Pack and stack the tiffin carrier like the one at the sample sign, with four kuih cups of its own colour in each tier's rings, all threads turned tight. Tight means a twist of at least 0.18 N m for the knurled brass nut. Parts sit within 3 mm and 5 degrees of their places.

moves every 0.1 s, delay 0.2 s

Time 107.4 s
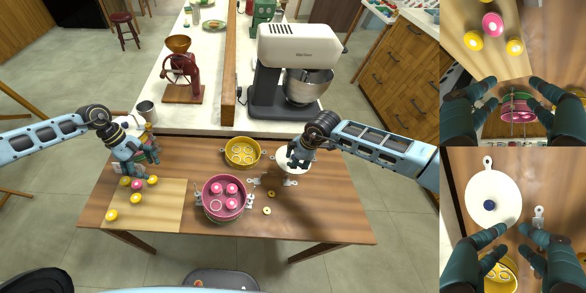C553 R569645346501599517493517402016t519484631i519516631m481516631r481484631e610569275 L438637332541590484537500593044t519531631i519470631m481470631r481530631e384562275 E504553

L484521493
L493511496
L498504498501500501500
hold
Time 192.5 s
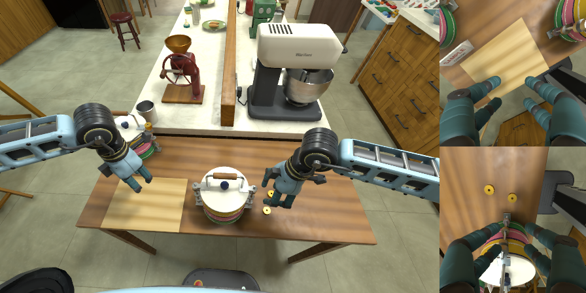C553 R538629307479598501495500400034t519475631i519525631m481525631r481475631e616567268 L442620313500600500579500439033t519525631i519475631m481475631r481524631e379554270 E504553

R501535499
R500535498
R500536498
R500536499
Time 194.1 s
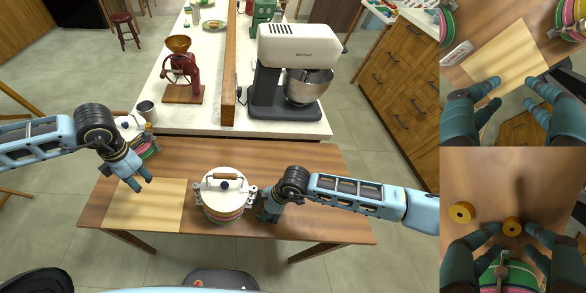C553 R538665307479598501495500400034t519475631i519525631m481525631r481475631e609581269 L442620313500600500579500439033t519525631i519475631m481475631r481524631e379554270 E504553

Rt500502500i500494500m500495500r500505500
Rt500498500i500499500m500495500r500503500
Rt500502500i500497499m500499500r500501500
Rt500513496i500483493m500485494r500515494
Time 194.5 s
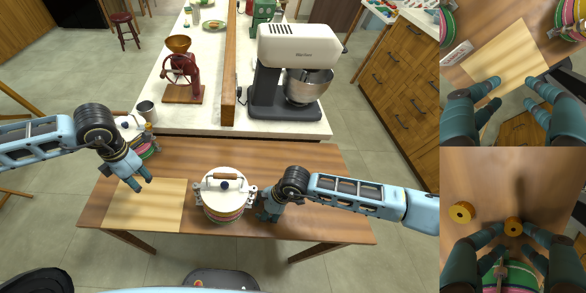C553 R538665307479598501495500400023t519481631i519520632m481520631r481481631e609581269 L442620313500600500579500439033t519525631i519475631m481475631r481524631e379554270 E504553

Rt500523490i500469484m500472485r500529485
Rt500525487i500463478m500468480r500532480
Rt500521490i500467482m500482489r500518489
Rt500518492i500470485m500486493r500514492
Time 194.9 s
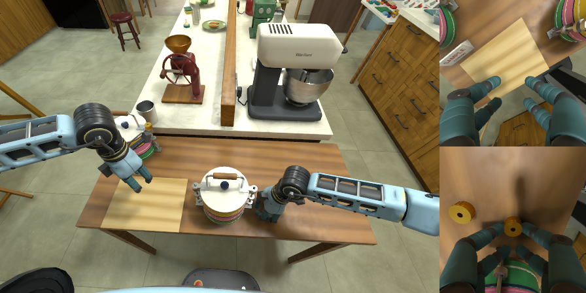C553 R538665307479598501495500400019t519483631i519518631m481507627r481494627e609581269 L442620313500600500579500439033t519525631i519475631m481475631r481524631e379554270 E504553

Rt500516493i500472486m500488494r500512494
Rt500515493i500473487m500489494r500511494
Rt500515494i500474488m500490495r500510495
Rt500515494i500475488
R501494499
R501483499e505490501
R500472499
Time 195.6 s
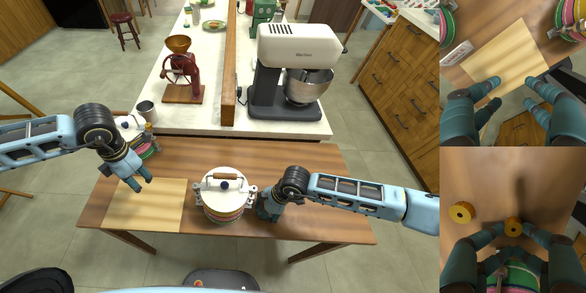C553 R538665307479598501495500400019t519483630i519519631m481506626r481495626e609581269 L441620313500600500579500439033t519525631i519475631m481475631r481524631e379554270 E504553

R500462499
R500456499
R500452499
R500450499
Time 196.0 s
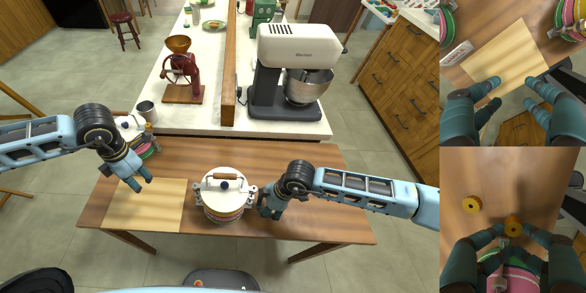C553 R538656307479598501494500400019t519483630i519519631m481506626r481495626e611578268 L441620313500600500579500439033t519525631i519475631m481475631r481524631e379554270 E504553

R500449499
R499449498
R497449497
R489450494
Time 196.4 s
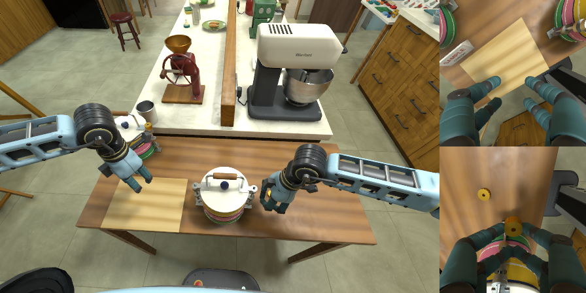C553 R538640307479598501494500400019t519483630i519519631m481506626r481495626e614572268 L441620313500600500579500439033t519525631i519475631m481475631r481524631e379554270 E504553

R477451490e493486517
R465454486e483489527
R455456486e475491535
R448460487e465493541
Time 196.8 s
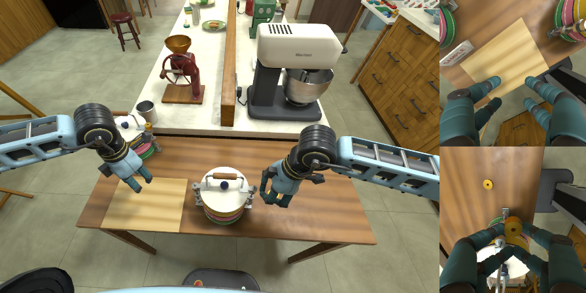C553 R534623305479598501494500400019t519483630i519519631m481506626r481495626e614567270 L441620314500600500579500439033t519525631i519475631m481475631r481524631e379554270 E504553

R444463491
R440468496
R438473501
R436481507
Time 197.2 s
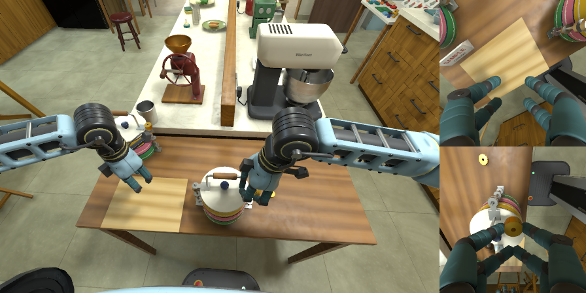C553 R517610301480598501494500400019t519483630i519519631m481506626r481495626e604564282 L442620313500600500579500439033t519525631i519475631m481475631r481524631e379554270 E504553

R436490512
R438502518
R443514523
R452525524
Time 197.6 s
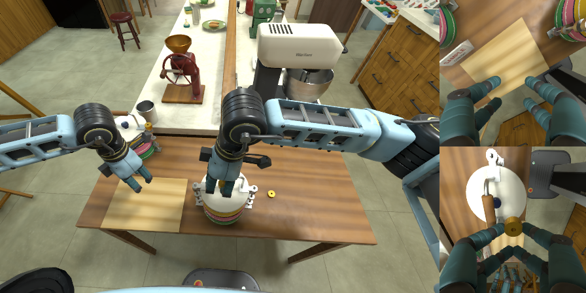C553 R496604304480598500495499400019t519483630i519519631m481506626r481495626e585562295 L442620313500600500579500439033t519525631i519475631m481475631r481524631e380554270 E504553

R464535522
R477539517
R487540512
R495532506501501501500
